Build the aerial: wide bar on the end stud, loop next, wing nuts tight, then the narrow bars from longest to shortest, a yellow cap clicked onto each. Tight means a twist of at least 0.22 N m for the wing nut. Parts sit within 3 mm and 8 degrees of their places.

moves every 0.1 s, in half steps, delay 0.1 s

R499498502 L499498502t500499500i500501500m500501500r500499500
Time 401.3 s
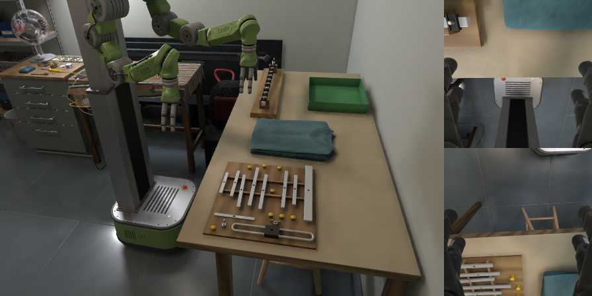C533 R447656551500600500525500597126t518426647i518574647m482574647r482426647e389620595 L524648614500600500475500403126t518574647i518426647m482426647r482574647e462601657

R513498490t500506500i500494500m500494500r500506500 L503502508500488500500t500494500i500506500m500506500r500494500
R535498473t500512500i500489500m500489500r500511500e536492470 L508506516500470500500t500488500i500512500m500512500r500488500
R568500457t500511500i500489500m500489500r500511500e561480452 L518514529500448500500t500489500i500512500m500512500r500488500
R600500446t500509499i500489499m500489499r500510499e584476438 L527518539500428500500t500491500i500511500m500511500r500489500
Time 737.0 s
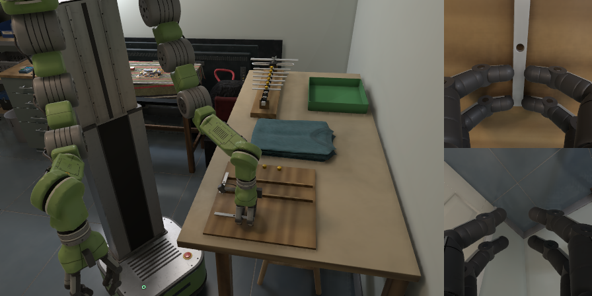C533 R426662365513598485576500565023t518481647i518520647m482519646r482481646e390616446 L512702456500600500522500598007t518512630i518489630m482489630r482512631e470623520

Lt500497499
hold
R494498510 L499496502
R486498524 L499490502t500497498i500506497
R478498532500498500500 L499482502
R477496534 L501478503
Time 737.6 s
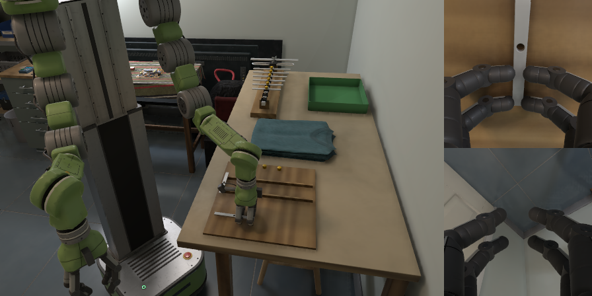C533 R425662366513598485576500565023t518481647i518520647m482519646r482481646e389618447 L512701456500600500522500598007t518512630i518489630m482489630r482511630e470623520

R482498527 L500470504500502500500
R492498514 L500454504500506500500
L499430502500524500500
L500404500500552500500
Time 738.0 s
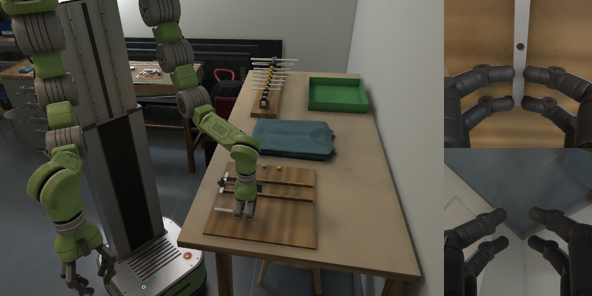C533 R421662372513598485576500565023t518481647i518520647m482519646r482481646e387620452 L512695457501600500524500597007t518512630i518489630m482489630r482511630e469624521

L500388500500572500500
L499382502502580501500
L499396502502572501500
L499420502502554501500
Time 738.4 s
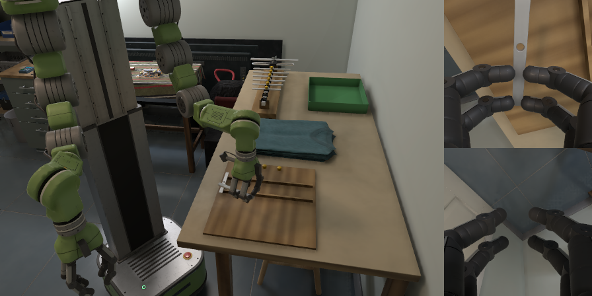C533 R421662372513598485576500565023t518481647i518520647m482519646r482481646e387620452 L512674456501600499563500578007t518512630i518489630m482489630r482511630e469623521

L501452503502534501500
L501480503502516501500
hold
hold
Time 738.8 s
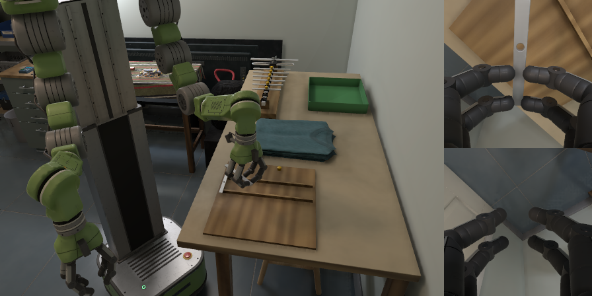C533 R421662372513598485576500565023t518481647i518520647m482519646r482481646e387620452 L512662456501600499582500557007t518512630i518489630m482489630r482511630e470620520

hold
B499504506
B496512516
L500498504 B492522529
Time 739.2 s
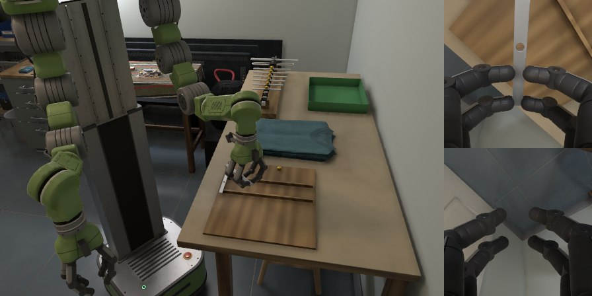C533 R422662372513598486575500566023t518481647i518520647m482519646r482481646e387620452 L512662457501600500582500558007t518512630i518489630m482489630r482511630e471620520

L504498510499500502500 B489531541
B486540552
B484546561
B481552569
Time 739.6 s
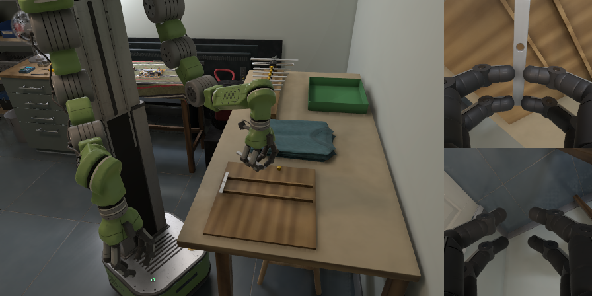C533 R446663387515598487568499574023t518481647i518519647m482519646r482481646e403620463 L526662481500600500575500566007t518512630i518489630m482489630r482511630e479619540

B479555575
B477559579
B476560582
B476561582
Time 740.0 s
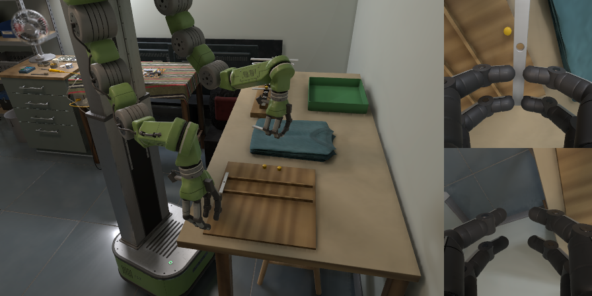C533 R482662418516598490553500585023t518481647i518519647m482519646r482481646e429620488 L544663525500600500562500579007t518512630i518489630m482489630r482512630e487619579

B476560581
B477558578
B479553572
B482547564
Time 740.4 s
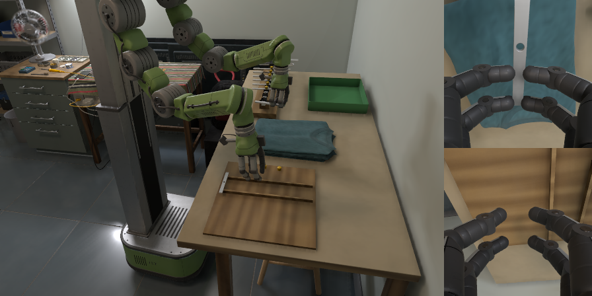C533 R522662473518598494530500596023t518481647i518519647m482519646r482481646e451620522 L555662592500600499539501592007t518512630i518489630m482489630r482512630e486619624

B485541556
B488534546
B491526534
B495517522
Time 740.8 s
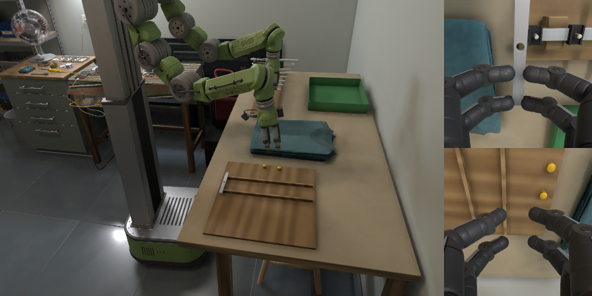C533 R539662509519598497515500599023t518481647i518519647m482519646r482481646e462620548 L552662632500600499525501597007t518512630i518489630m482489630r482512630e480619655

B498508511
hold
hold
hold
